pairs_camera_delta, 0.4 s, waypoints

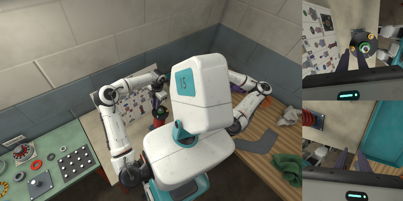R 318 -33 1074, -2 61 80, 70 -56 44, 36. L 30 33 1002, -2 61 79, 63 62 -47, 24. Base. Camera 1856, 2 -61 -80

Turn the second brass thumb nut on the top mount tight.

R: position x=+0 y=+0 z=+0 rotation rx=-0.1 ry=-0.1 rz=+0.0 | L: position x=+1 y=+6 z=+9 rotation rx=+0.2 ry=-1.7 rz=-2.4 | base forward=+0 left=+0 turn_left=+0.0
